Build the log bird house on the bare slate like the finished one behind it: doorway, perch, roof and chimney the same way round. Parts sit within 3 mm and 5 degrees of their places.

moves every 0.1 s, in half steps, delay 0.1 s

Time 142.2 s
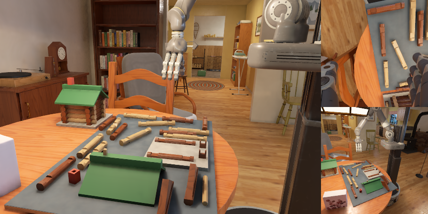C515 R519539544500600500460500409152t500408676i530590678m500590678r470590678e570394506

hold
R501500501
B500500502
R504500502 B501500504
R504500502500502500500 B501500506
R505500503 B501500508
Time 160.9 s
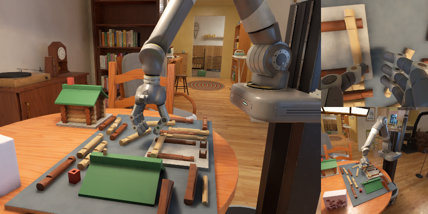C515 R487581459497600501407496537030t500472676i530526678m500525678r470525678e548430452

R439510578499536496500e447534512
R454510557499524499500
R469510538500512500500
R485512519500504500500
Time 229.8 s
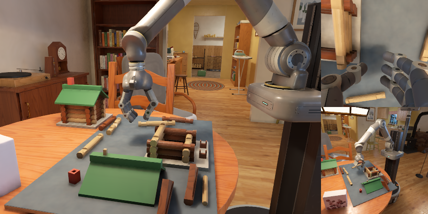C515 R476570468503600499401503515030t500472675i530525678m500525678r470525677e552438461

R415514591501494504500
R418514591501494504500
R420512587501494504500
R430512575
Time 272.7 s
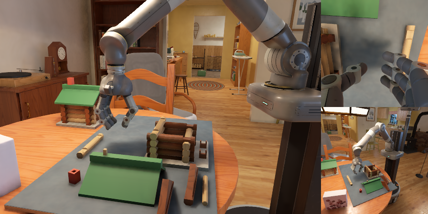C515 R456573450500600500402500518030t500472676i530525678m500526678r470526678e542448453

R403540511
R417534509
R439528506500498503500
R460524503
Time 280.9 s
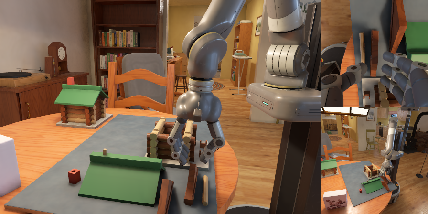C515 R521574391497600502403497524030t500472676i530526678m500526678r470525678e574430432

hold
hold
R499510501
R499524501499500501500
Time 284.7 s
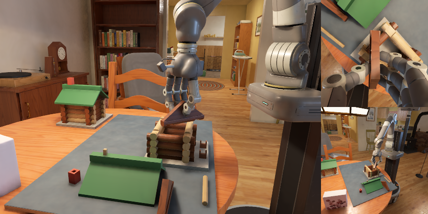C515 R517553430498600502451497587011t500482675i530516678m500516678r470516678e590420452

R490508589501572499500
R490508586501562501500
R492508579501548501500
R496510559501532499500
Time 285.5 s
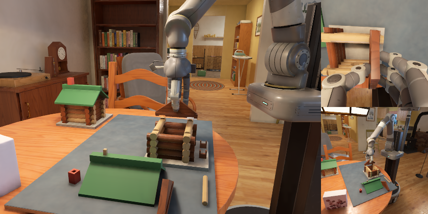C515 R514558460501600503520497598011t500482675i530516678m500516678r470516678e585421455

R500502500
hold
hold
R499504499506500500500
R500510497508500501500
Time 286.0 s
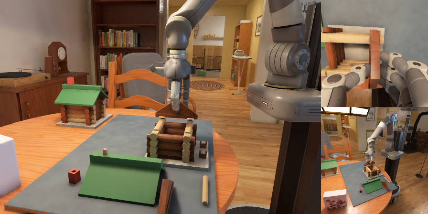C515 R514558460501600504520496598011t500482675i530516678m500516678r470516678e585421455

R500516497
R500520500
R500516500
R500510500t500509497i500494498m500495498r500494498
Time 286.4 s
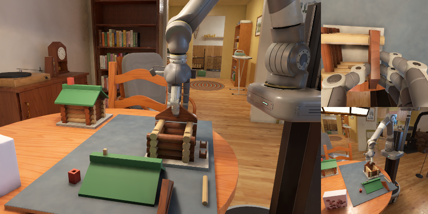C515 R514562459501600507520493598011t500482675i530516678m500516678r470516678e582422453

R500506500t500503499i500498499m500498499r500498499
Rt500499500i500501500m500501500r500501500
Rt500498500i500502500m500502500r500502500
Rt500497500i500503500m500503500r500504500
Rt500496500i500504500m500504500r500504500
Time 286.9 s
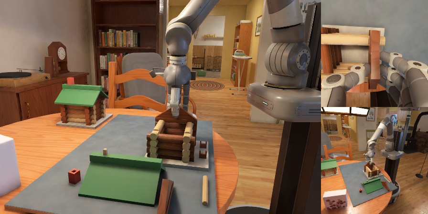C515 R514563459501600507519493598014t500480675i530517678m500517678r470518678e581423453

Rt500492500i500507500m500508500r500507500
Rt500494500
Ri500505500
R500498500m500502500
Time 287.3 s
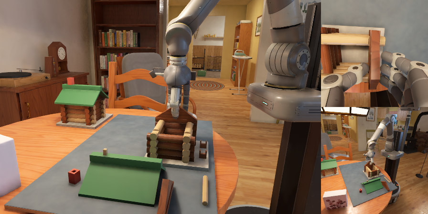C515 R514563459501600507519493598027t500474676i530523678m500524678r470523678e581423453

R500486500r500501500
R500470500
R500444497
R499426490
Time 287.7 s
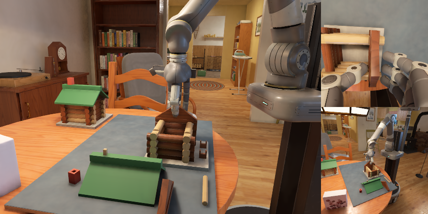C515 R514561459501600507520493598030t500473676i530526678m500526678r470525678e584422454

R499434477501496499500
R495454464501488499500
R492478451501468499500
R492494443499448499500
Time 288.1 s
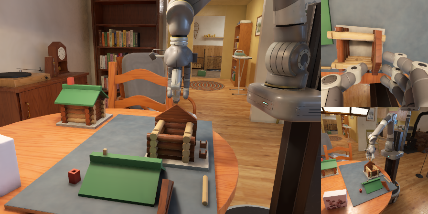C515 R513546454500600507515493599030t500473676i530526678m500526678r470525678e592419457

R492508440499434499500
R492516443500426500500
R493518447500424500500
R496516453497424500500
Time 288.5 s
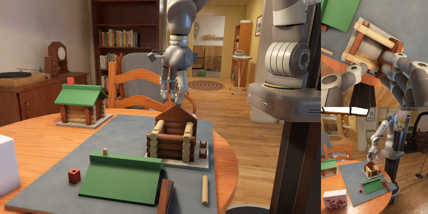C515 R511547442497600507467492594030t500473676i530526678m500526678r470525678e591420454

R494514457497424500500
R494514460499424499500
R494514460499424499500
R495514461497424500500
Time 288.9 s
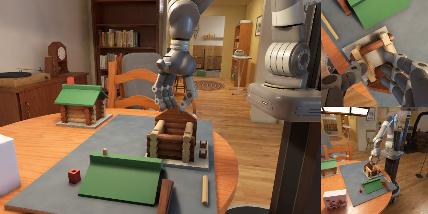C515 R510551431495600504420493560030t500473676i530526678m500526678r470525678e588421452

R497514463499424501500
R495512464500424500500
R495512464500424500500
R495512464499424499500
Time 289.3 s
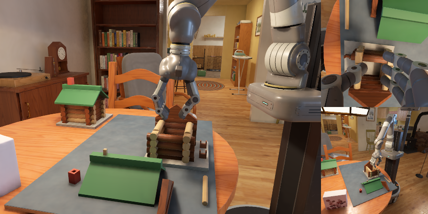C515 R509554424494600501401494512030t500473676i530526678m500526678r470525678e584422450

R495512467499424499500
R495512467500424500500
R495512464500424500500
R495512464500424500500
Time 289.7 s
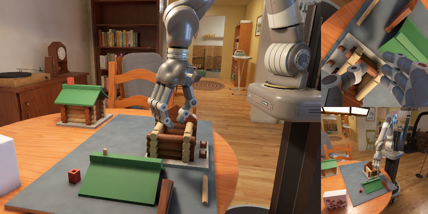C515 R508557415495600497415495447030t500473676i530526678m500526678r470525678e579424450

R495514464500422500500
R494512466500424500500
R495512464500424500500
R494512463500424500500
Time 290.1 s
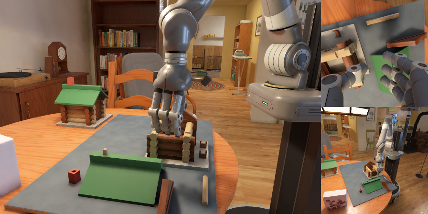C515 R507560406498600496460495409030t500473676i530526678m500526678r470525678e573427449

R494514463500424500500
R495514461500424500500
R495514459500424500500e470520487
R493514458500424500500
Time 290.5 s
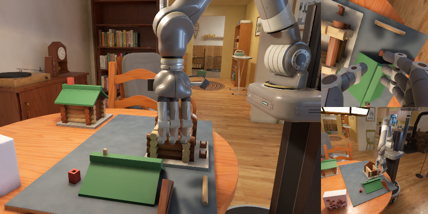C515 R506563398501600496518496402030t500473676i530526678m500526678r470525678e565431448

R493514456500424500500
R494516454500424500500
R493518450500424503500
R492518446500424503500
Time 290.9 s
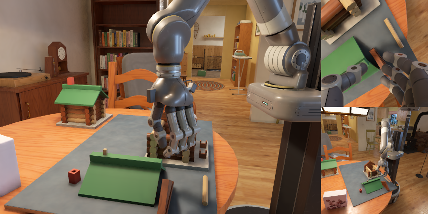C515 R504566388504600498570496429030t500473676i530526678m500526678r470525678e557436445

R493518444500434500500
R495518449500448500500
R495518461499464501500
R497516476499480501500
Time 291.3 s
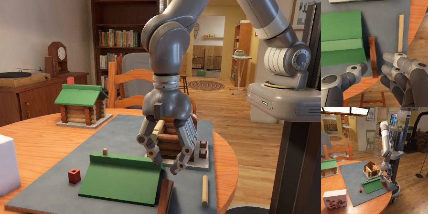C515 R503570376504600500596496473030t500473676i530526678m500526678r470525678e549444440

R498514489499492501500
R500512497
R500506500
R500502500
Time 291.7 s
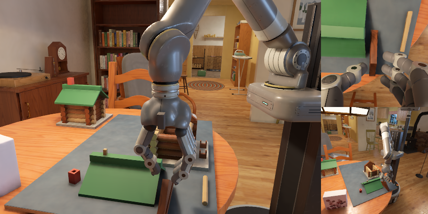C515 R502574372503600500598497482030t500473676i530526678m500526678r470525678e547447438

hold
hold
R501510501
R500524503
R499536501501500499500
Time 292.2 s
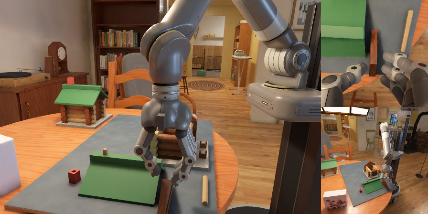C515 R502575373503600499598497482030t500473676i530526678m500526678r470525678e547447438

R499544501
R499542501
R501536501
R501524501
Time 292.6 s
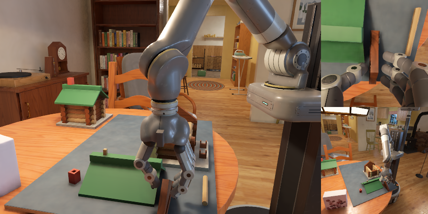C515 R502584373504600500598496482030t500473676i530526678m500526678r470525678e543452436

R500516500
R500506500
hold
hold
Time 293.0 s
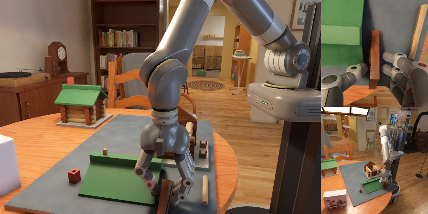C515 R502588373504600500598496482030t500473676i530526678m500526678r470525678e542454435

Rt500503500i500496500m500496500r500496500
Rt500511500i500488500m500488500r500488500
Ri500488500m500488500
Rt500501500i500499500m500499500r500499500
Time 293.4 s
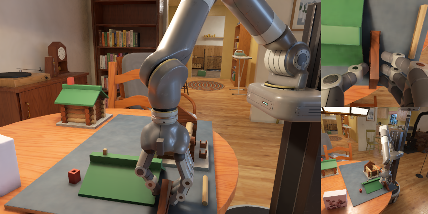C515 R502588373504600500598496482019t500477676i530520678m500520678r470520678e542454435

Rt500505499i500498499m500497499r500498499
Rt500510496i500496498m500496498r500496498
Rt500514494i500492497m500492497r500492497
hold
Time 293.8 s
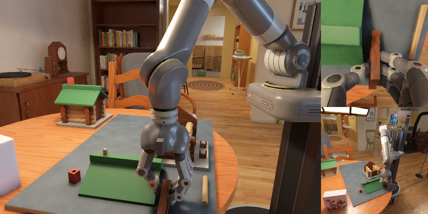C515 R502588373504600500598496482013t500481675i530517678m500517678r470517678e542454435

Rt500511496
Rm500493498r500493498
hold
R500498500
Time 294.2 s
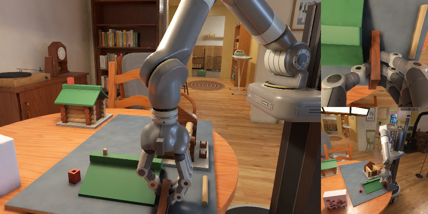C515 R502588373504600500598496482011t500482675i530517677m500516678r470516678e542454435

R500486500
R500470500
R501444501
R501422507
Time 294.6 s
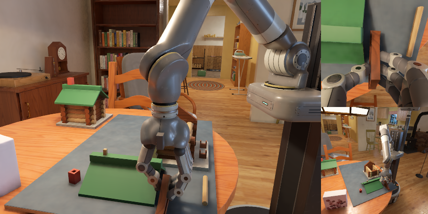C515 R502583373504600500598496482011t500482675i530517677m500516678r470516678e543452436

R503408524
R505408541500504500500
R505426557500522500500
R506448567500542497500
